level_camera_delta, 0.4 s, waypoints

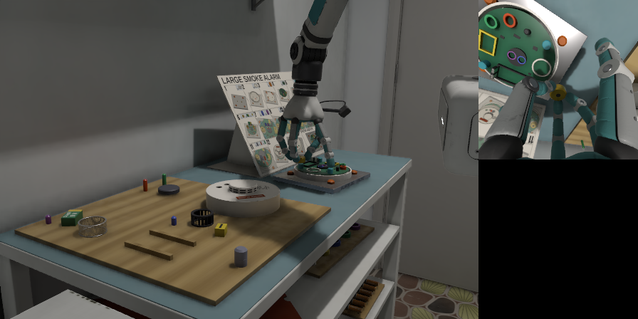R 152 247 1072, -5 100 -2, -92 -5 -38, 25, tips 0 -20 146, 90 -30 145, 12 17 146, -13 17 146, -97 -32 142. Base. Camera 326, 0 23 97, 100 0 0

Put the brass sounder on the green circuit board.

R539518523500484499485t500511495i500500500m494491495r506492495l498499499 B500500500
